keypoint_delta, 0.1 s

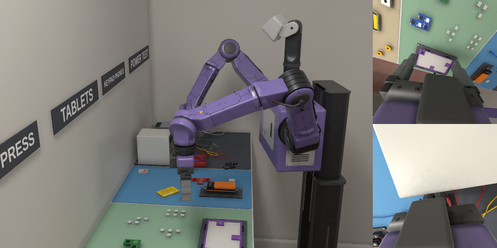R -65 758 1849, -31 95 5, 14 0 99, 10. L -13 614 1195, 0 100 0, -4 0 100, 94. Base. Camera 814, -1 32 95, 100 2 0

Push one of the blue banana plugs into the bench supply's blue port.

R492501502496498510493498490 L497501501501500499501500499
